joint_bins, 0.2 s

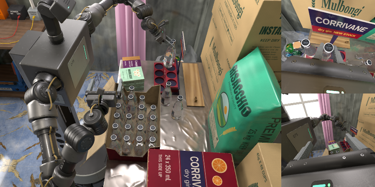R joints 44 55 -4 140 -44 37 -82, 327 -157 553, -11 99 -7, 99 12 11, 110. L joints 99 78 -105 122 -46 -36 -53, 556 466 306, 75 7 -65, 9 -100 1, 29. Torso joints 802. Base. Camera 585 -768 1279, -11 62 -78, 98 20 1

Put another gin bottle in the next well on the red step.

128 128 129 130 129 127 130 255 122 125 125 119 141 126 121 0 128 128 128 128
